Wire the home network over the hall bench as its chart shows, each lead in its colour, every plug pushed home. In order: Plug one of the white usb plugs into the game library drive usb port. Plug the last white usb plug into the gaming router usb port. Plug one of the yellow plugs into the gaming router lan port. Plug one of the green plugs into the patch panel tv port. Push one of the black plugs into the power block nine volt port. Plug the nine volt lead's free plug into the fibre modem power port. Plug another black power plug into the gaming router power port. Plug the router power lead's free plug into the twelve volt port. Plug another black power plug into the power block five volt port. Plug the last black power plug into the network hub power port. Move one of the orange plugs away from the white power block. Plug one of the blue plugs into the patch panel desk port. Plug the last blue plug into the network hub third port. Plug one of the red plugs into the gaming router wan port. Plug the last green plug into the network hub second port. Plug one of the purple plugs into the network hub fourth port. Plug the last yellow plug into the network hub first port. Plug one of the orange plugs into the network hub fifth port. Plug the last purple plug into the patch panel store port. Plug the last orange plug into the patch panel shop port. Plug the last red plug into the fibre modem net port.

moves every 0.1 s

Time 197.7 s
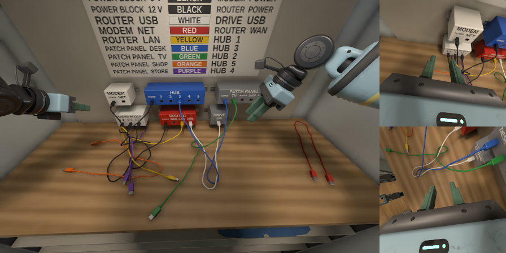C540 R552568348458591508518500598034e621535282 L405565354506564576600500491034e361535248 E500540

R550515482500469501500
R550518481499469502500e513511488
R550520481499469503500e510509491
R550523482499469504500e508510492
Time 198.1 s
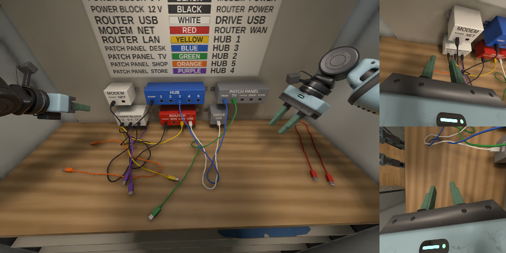C540 R576576339457589485467500594034e627540276 L405565354506564576600500491034e361535248 E500540

R551527482498469504500
R550531482497469504500
R548533483497470504500
R547536483496471504500
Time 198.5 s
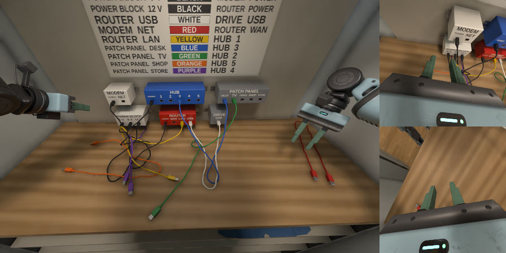C540 R598588331463585463429500570034e629545275 L405564354506564576600500491034e361535248 E500540

R545535484496473503500e495510506
R539531486496477502500e494505507
R531524490497481501500e493501507
R523518493498486501500e494499506
